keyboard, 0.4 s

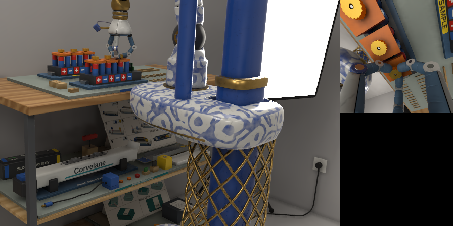R -184 216 1691, 1 100 0, 17 0 99, 19, tips 0 -18 132, 15 2 130, -11 14 131. Base. Camera 1186, 1 24 97, 100 -5 0

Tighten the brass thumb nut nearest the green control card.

> z3 thumb 0 -15 9 index 20 0 12 middle -12 22 14
